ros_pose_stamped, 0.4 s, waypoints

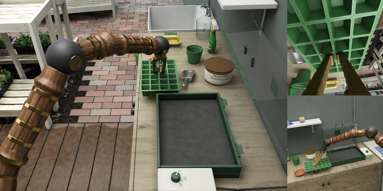R 676 981 59, -1 56 -83, -100 -2 0, 7. Camera 654 -444 983, -4 79 -61, 100 2 -4
pose: {position: {x: 0.6757, y: 0.9807, z: 0.0592}, orientation: {x: -0.681, y: 0.671, z: 0.210, w: 0.205}}
gripper: {position: 0.0065}

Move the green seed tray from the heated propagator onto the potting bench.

pose: {position: {x: 0.6757, y: 0.9800, z: 0.0409}, orientation: {x: -0.681, y: 0.671, z: 0.209, w: 0.205}}
gripper: {position: 0.0043}
